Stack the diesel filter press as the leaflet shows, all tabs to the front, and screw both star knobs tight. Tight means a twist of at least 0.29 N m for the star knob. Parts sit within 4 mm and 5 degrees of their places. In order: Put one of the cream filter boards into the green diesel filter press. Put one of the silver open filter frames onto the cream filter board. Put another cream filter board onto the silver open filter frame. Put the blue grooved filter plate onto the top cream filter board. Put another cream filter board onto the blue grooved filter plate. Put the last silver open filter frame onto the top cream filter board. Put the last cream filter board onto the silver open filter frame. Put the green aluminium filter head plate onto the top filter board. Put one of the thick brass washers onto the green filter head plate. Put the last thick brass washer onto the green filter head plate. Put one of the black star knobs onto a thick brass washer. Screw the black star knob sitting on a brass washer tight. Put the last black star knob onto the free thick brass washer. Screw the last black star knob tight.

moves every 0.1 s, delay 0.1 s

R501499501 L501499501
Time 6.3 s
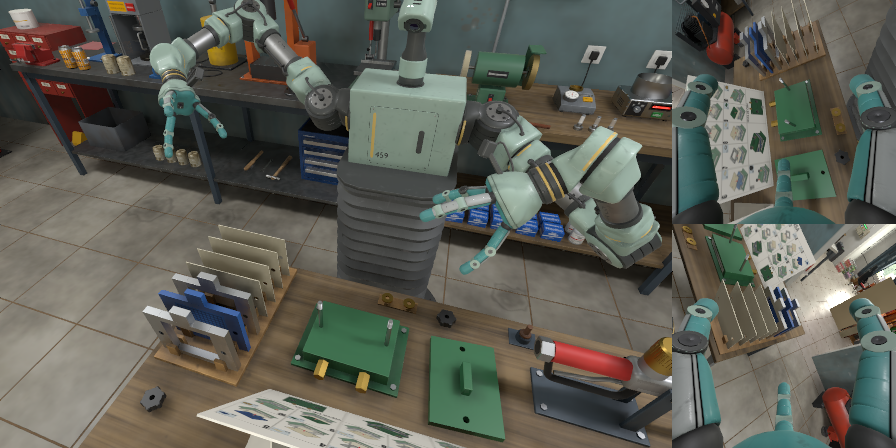C541 R412594441534543416414478454142t500418647i571541647m429541647e439553541 L548600362421561508510500599142t500582647i571459647m429459647e640615372

R501496501 L501496501
R501489501e499491499 L501489501e499491500
R501478501e500481499 L501479501e499481500
R501469501e500472499 L501470501e499472499
R502466501e500469499 L502467501e499468499
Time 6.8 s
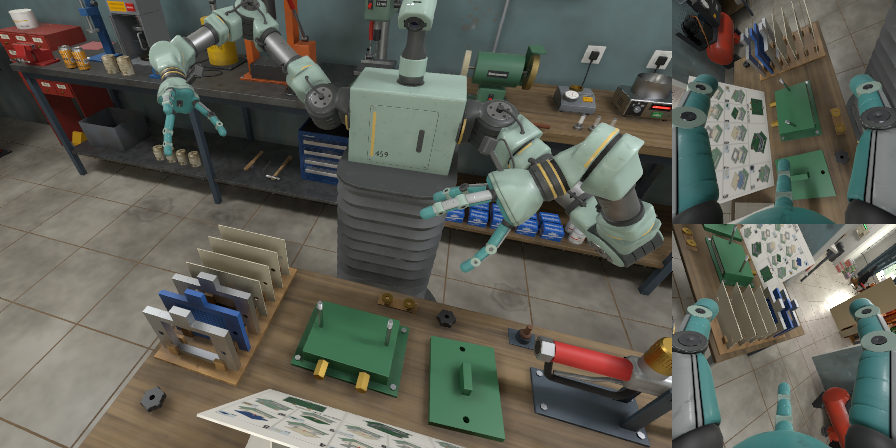C541 R412592441534543416414478454142t500418647i571541647m429541647e439552541 L548598362421561508510500599142t500582647i571459647m429459647e640613372

R502468501e499470499 L502468501e500470500
R502474501e498473499 L501475501e501475501
Re497482499 L501484501
hold
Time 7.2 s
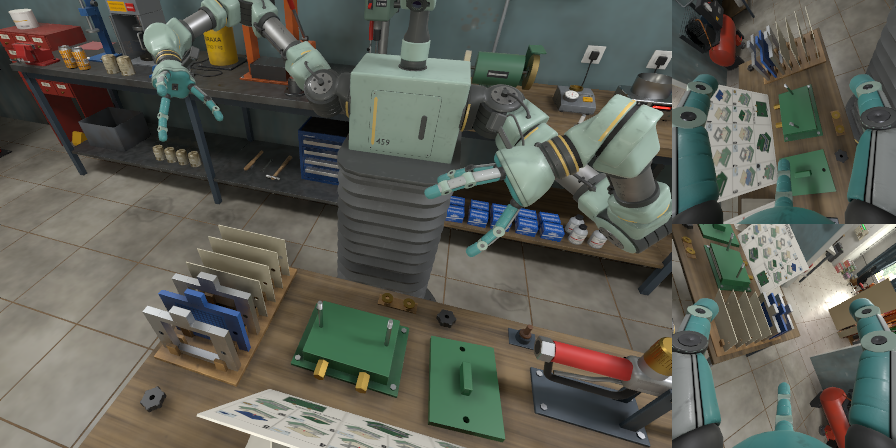C541 R412582441534543416414478454142t500418647i571541647m429541647e439542541 L549588362421561508510500599142t500582647i571459647m429459647e640604371

hold
hold
hold
hold
B498498504
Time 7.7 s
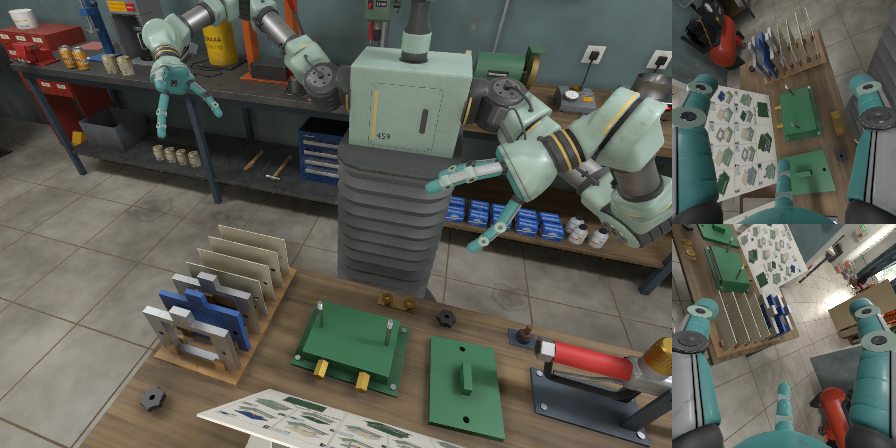C541 R412581441534543416414478454142t500418647i571541647m429541647e439540541 L548586362421561508510500599142t500582647i571459647m429459647e640602372

R501498501 B492494513
B484487527
B475480542
B468473555
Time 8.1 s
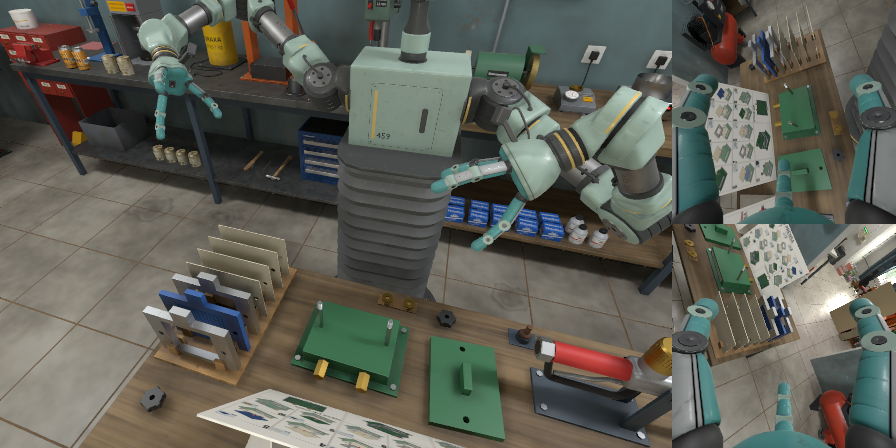C541 R413581438537544418416478451142t500418647i571541647m429541647e436540541 L552587365421561506507499600142t500582647i571459647m429459647e643602379

B462468565
B459464572
B456461578
B455460580
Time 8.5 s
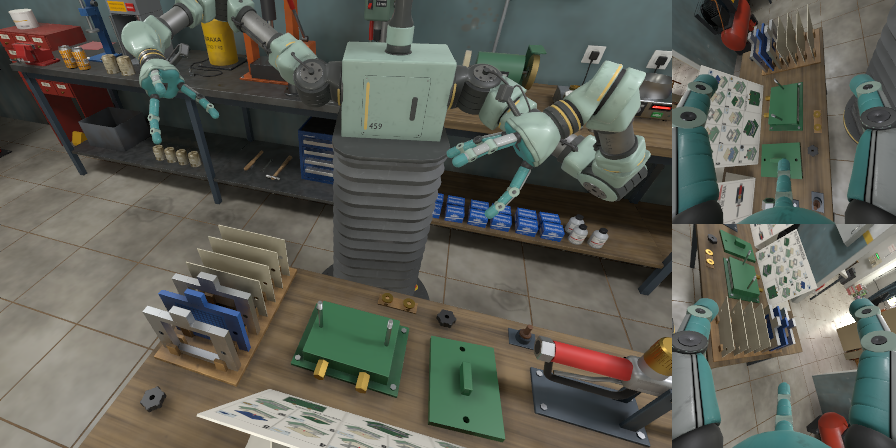C541 R413580434550543425425478437142t500418647i571541647m429541647e418540538 L562586385421561492490500599142t500582647i571459647m429459647e650601413

B455460580
B456461577
B459464572
B464469563
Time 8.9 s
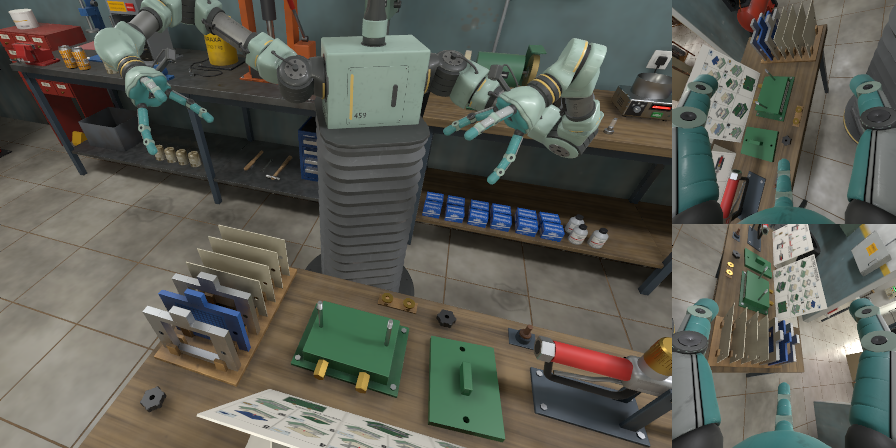C541 R414581426566543438441478422142t500418647i571541647m429541647e396540528 L571586411425561475468500595142t500582647i571459647m429459647e650602458

B470475552
B477481540
B485488526
hold
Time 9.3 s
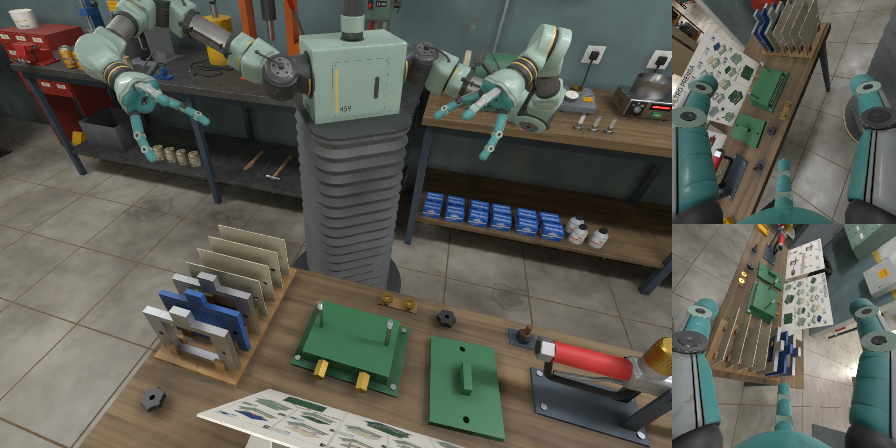C541 R415581421574543449454478414142t500418647i571541647m429541647e383540518 L572586431430561463454500589142t500582647i571459647m429459647e644602489

hold
hold
hold
hold
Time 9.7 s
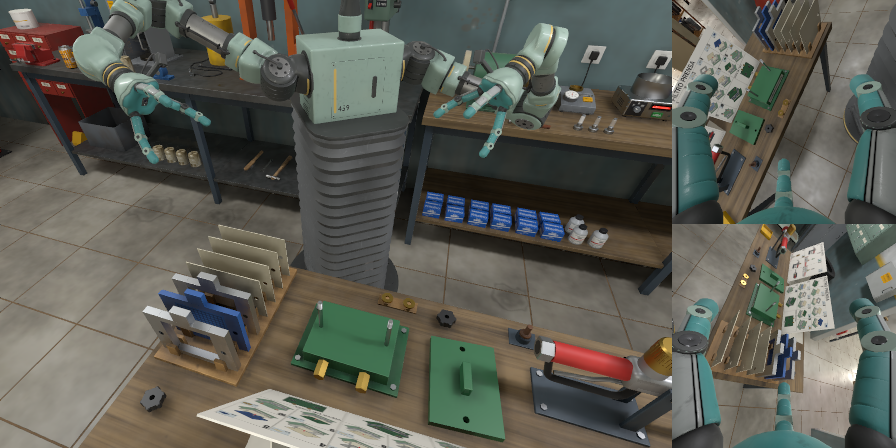C541 R417581420575544450455478413142t500418647i571541647m429541647e382540517 L574587432430561462452500588142t500582647i571459647m429459647e643602493

hold
hold
hold
hold
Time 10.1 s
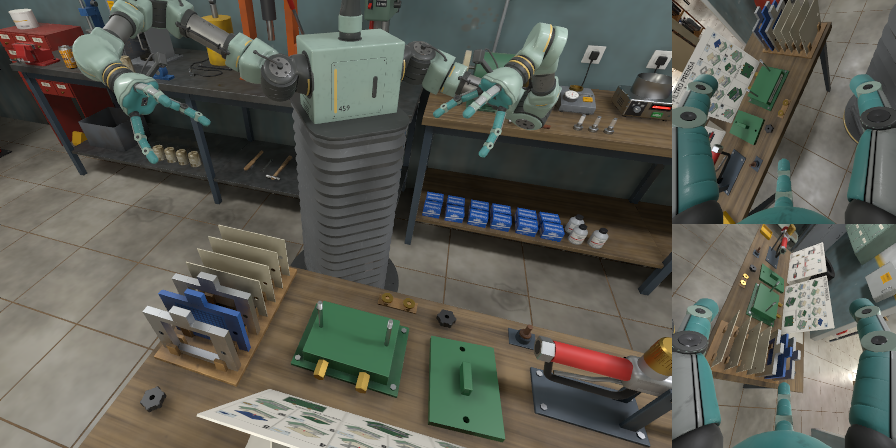C541 R416581420575543450455478413142t500418647i571541647m429541647e382540518 L573586433431561462452500588142t500582647i571459647m429459647e643602492

hold
hold
hold
hold
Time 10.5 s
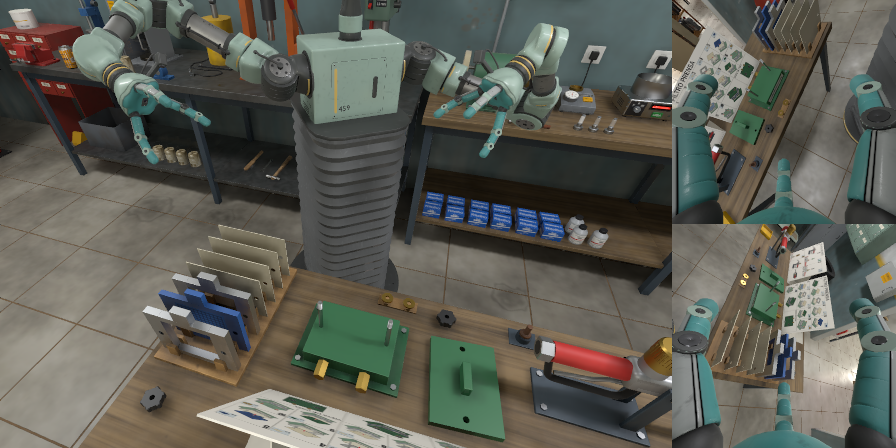C541 R417581420575543450455478413142t500418647i571541647m429541647e382540517 L573586432431561462452500588142t500582647i571459647m429459647e643602492

R503493492496497504500t500508500i493496500m507496500 L510499505
R507487480492494508500t500512500i490494500m510494500 L521499508
R515481464485488512500t500511500i490495500m510495500 L533499512
R522477452480484515500t500508499i491495499m509495499 L539499514
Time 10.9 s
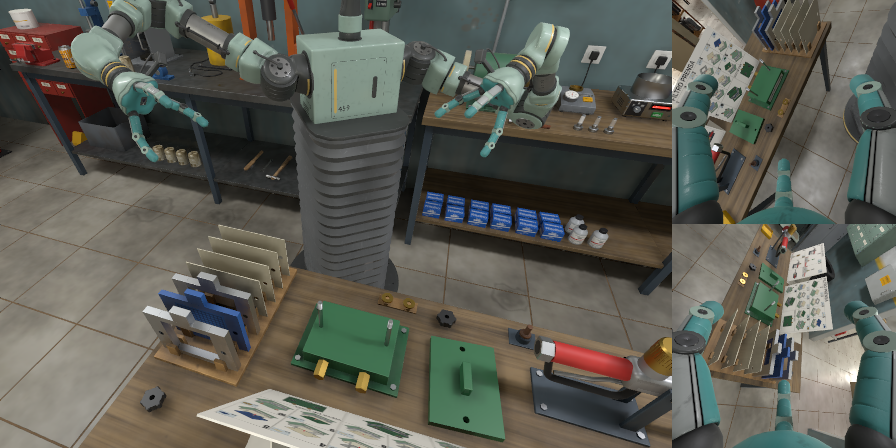C541 R417579418575544451458474413132t500426647i564537647m436537647e381539516 L575586433431561462452500588142t500582647i571459647m429459647e644601494

R530477444476481515500t500506500i491495500m509495500 L541499515
R535479441474480514500t500505500i491494500m509494500e492518433 L540499515
R540483441472480512500t500506500i490494500m510494500e492529430 L536499514
R543487442470480509500t500507500i490494500m510494500e494537429 L531498512
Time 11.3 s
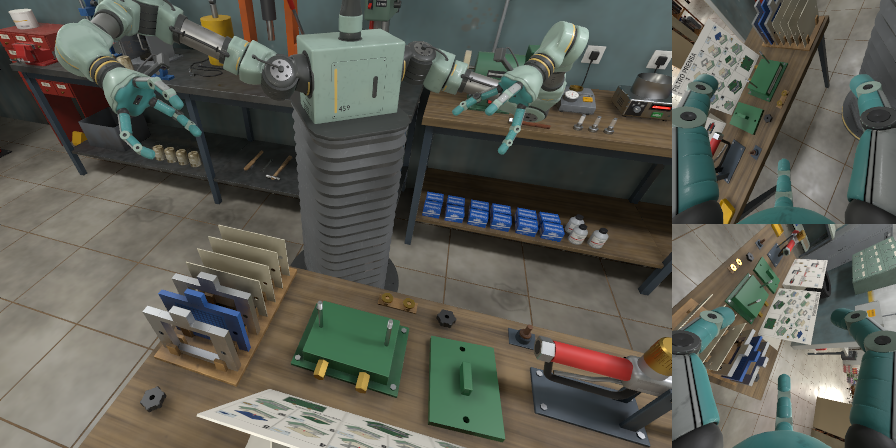C541 R425573401577546455481450416109t500435647i553531647m447531647e379542498 L587586437430561462452500588142t500582647i571459647m429459647e649600504

R542491447470482505500t500508500i490494500m510494500 L521498509
R539495451470484503500t500508500i490494500m510494500
R535498457470487500500t500508500i490494500m510494500 L504499503
R529499461469491499500t500508500i489494500m511494500
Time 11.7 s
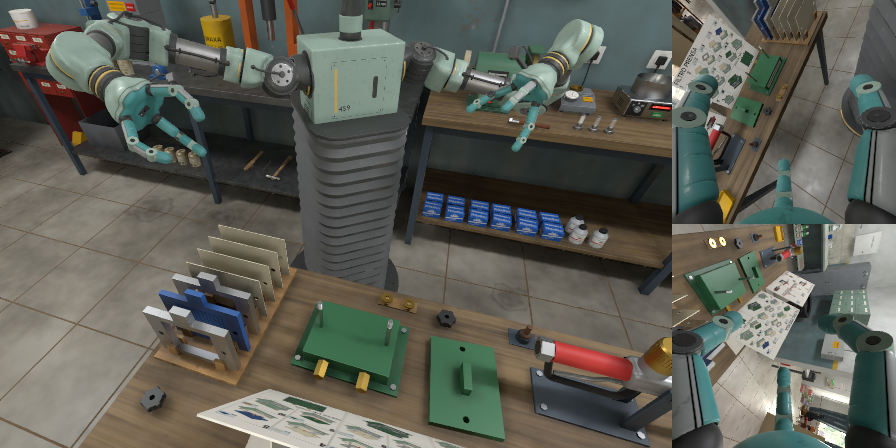C541 R438570384582540459503425433084t500444647i541524647m459524647e377553477 L595586439430561462452500588142t500582647i571459647m429459647e651599510

R525500464468494497500t500508500i489494500m511494500e506531464
R519500466466498497500t500511500i494497500m506497500
R515501468463501497500t500512500i495497500m505497500
R509503471462506498500t500512500i497498500m503498500
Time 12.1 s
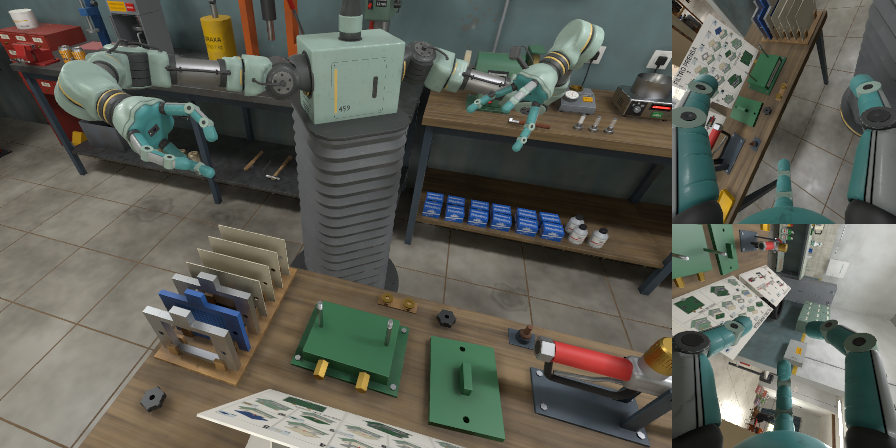C541 R447570371586525456507408462059t500455647i529517647m471517647e378564465 L595586440431561462452500588142t500582647i571459647m429459647e651599511

R504505474462511499500t500502499i498499499m502499499
R499508479464516502500t500506498i490494496m510494496
R498511484467519505500t500504500i499499500m501499500
R499513491475519508500t500503501
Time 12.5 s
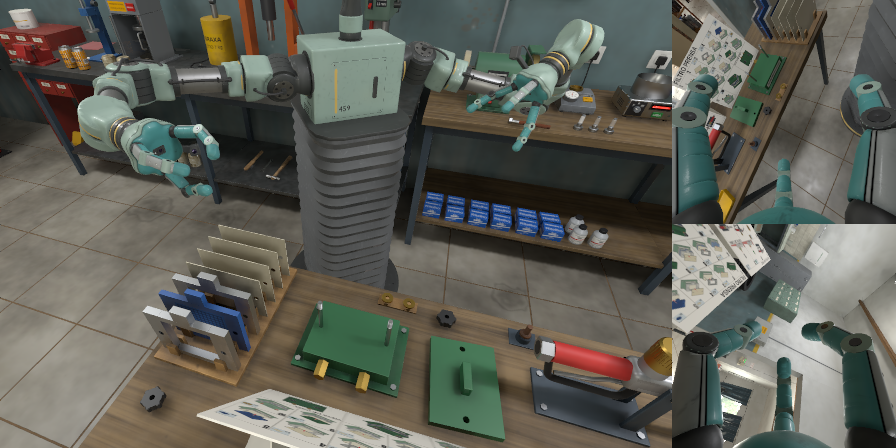C541 R449571361582503443505400501046t500464646i525514646m475514646e378573462 L595586440431561462452500588142t500582647i571459647m429459647e651599511

R503515497482516510500t500503501i504502502m496502502
R506515502488513511500t500505499i494497498m506497498
R507515503490511511500t500502500i501501500m499501500
R508515505493509511500
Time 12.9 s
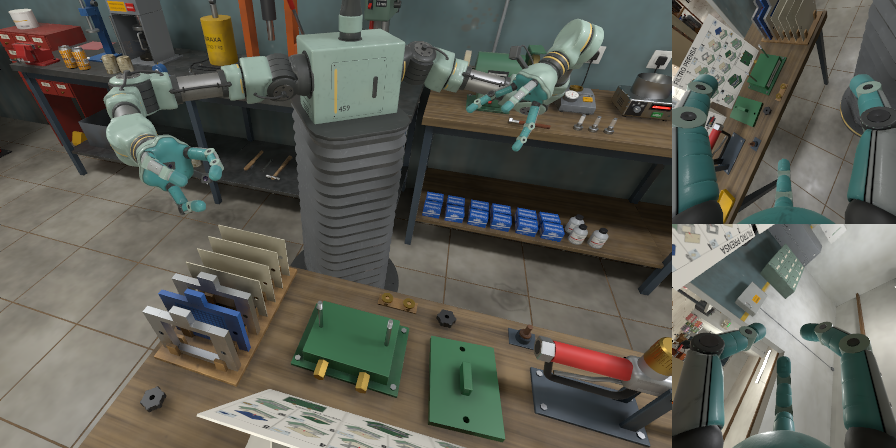C541 R449575358571495429516404523041t500470646i524514646m476514646e377580464 L595586440431561462452500588142t500582647i571459647m429459647e651599511

R509515506495507511500
R510515508497504511500
R510514509498502511500
R511513510499502511500
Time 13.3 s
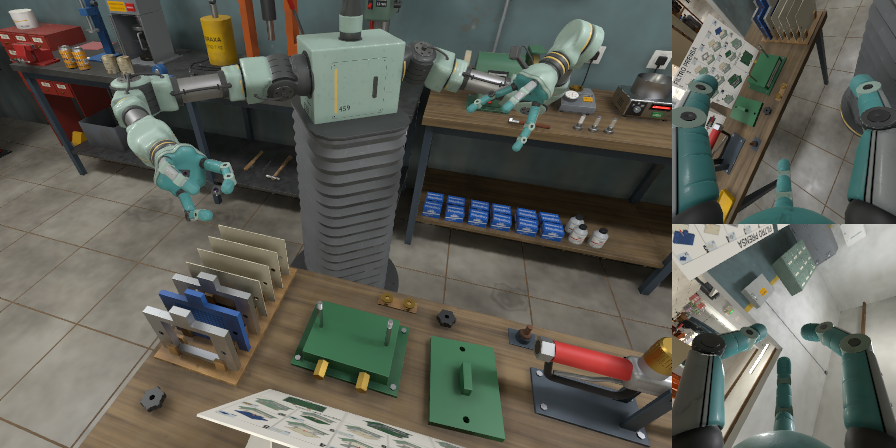C541 R451580358565498424530408527043t500470647i526515646m474515646e377581464 L595586440431561462452500588142t500582647i571459647m429459647e651599511

R511513510499502511500 Le500502496
R511512510499502511500e501490498 Le499502496
R513518514499500515500
R519527521499497523500
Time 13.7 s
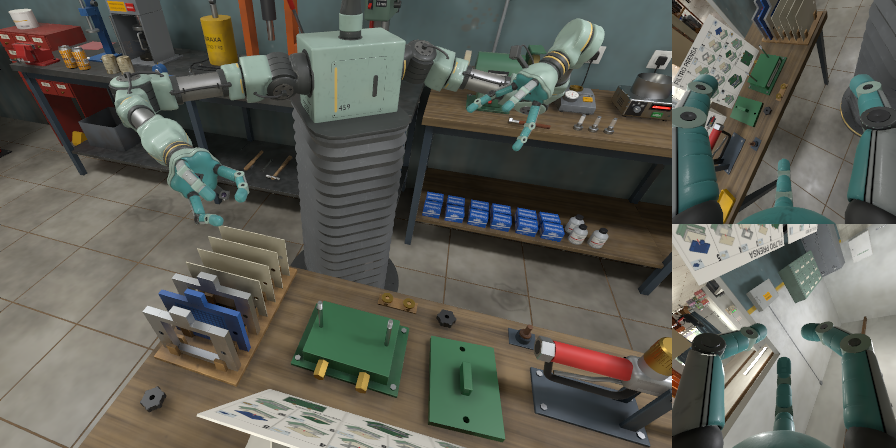C541 R455586361563505422541413527044t500470647i526515646m474515646e377580464 L595586440431561462452500588142t500582647i571459647m429459647e651599510

R523536530499493531500
R523543537500489535500
R518544540500486537500
R512543540500483536500
